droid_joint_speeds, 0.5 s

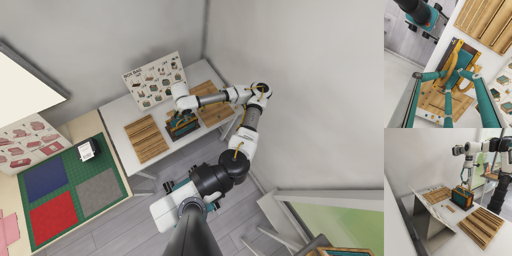R joints 73 59 -76 138 84 -96 78, 415 -196 208, 0 0 -100, 100 -1 0, 0, tips 0 -4 199, 4 4 199, -5 4 199. Torso joints 441. Base. Camera 29 -37 1134, 31 -18 -93, -50 -87 0

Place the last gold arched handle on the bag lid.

[-0.03, 0.00, -0.02, 0.00, -0.05, 0.02, -0.01, 0.97, 0.000, 0.000, 0.000, 0.000, 0.000, 0.000, 0.000, 0.000, 0.000, 0.000, 0.000, 0.000, 0.000]
